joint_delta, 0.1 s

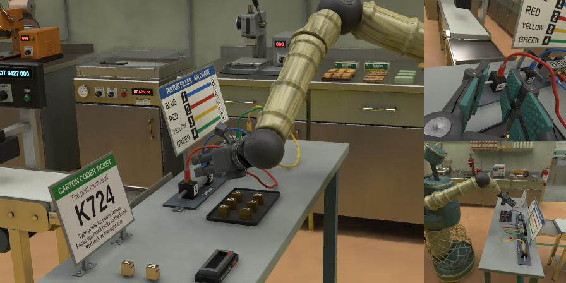R joints 116 -16 60 91 -119 -97 -49, 738 279 128, 85 -37 -36, -40 -91 -1, 28. Torso joints 536. Camera -44 1609 617, 48 -84 -27, -87 -49 -3

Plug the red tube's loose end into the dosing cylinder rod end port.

R499508543507536507481500 T501
